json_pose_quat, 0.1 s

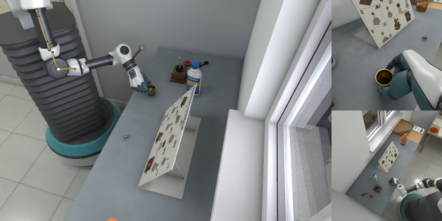R 338 -468 36, 51 -28 -82, -47 -88 0, 25, tips 15 18 124, 15 72 125, 7 44 70, -10 40 62, -21 40 56. Base. Camera -44 -1268 873, 33 57 -75, 85 -52 -2
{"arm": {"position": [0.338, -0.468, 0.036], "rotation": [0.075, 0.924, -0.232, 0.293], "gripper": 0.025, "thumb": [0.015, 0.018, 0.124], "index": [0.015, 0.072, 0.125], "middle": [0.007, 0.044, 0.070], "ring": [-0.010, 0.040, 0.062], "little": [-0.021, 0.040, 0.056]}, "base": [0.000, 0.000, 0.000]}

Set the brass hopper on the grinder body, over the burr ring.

{"arm": {"position": [0.334, -0.466, 0.046], "gripper": 0.010, "thumb": [0.015, 0.031, 0.122], "index": [0.016, 0.060, 0.123], "middle": [0.007, 0.044, 0.067], "ring": [-0.010, 0.040, 0.060], "little": [-0.021, 0.040, 0.054]}}
